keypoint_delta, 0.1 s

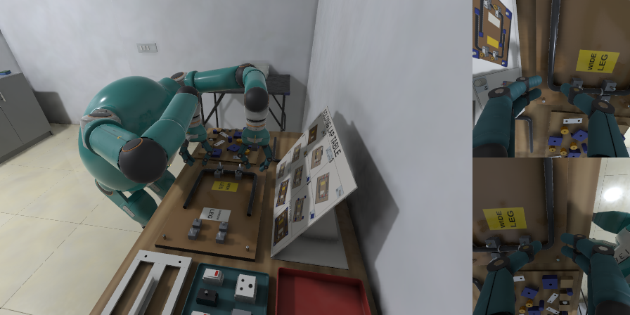R -154 469 695, 0 100 0, -98 0 18, 30, tips 0 -24 145, 12 22 146, -12 23 146. L 48 469 659, -1 100 1, -99 -1 16, 30, tips 0 24 146, 12 -23 146, -12 -23 146. Base. Camera 563, -2 55 83, 100 4 0

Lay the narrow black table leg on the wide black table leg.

R500500500504500499495500501t500500500i500499500m500500500 L500500500495500501504500499t500500500i500500500m500500500 B501500502
